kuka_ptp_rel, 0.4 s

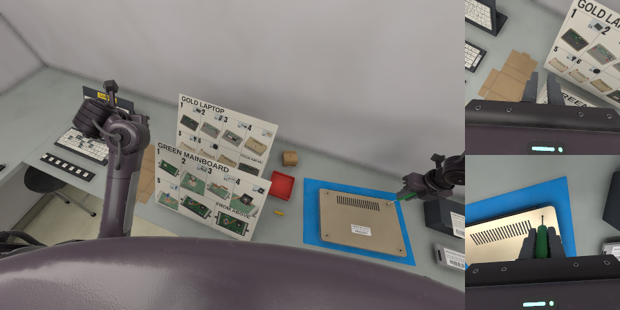R joints 42 61 -53 41 -69 -8 -103, 428 -601 120, 0 0 -100, -26 -96 0, 18. L joints 4 9 0 123 66 -95 122, 494 330 330, 56 6 -83, 10 -99 0, 14. Torso joints 917. Base. Camera 123 5 813, 52 5 -85, 9 -100 0

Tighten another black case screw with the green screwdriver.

R: PTP_REL {A1 -3.84, A2 -1.82, A3 10.78, A4 -1.80, A5 -1.82, A6 -6.47, A7 47.11}
R: GRIP(0.1)
L: PTP_REL {A1 0.03, A2 -0.02, A3 0.01, A4 -0.05, A5 -0.01, A6 0.01, A7 -0.01}
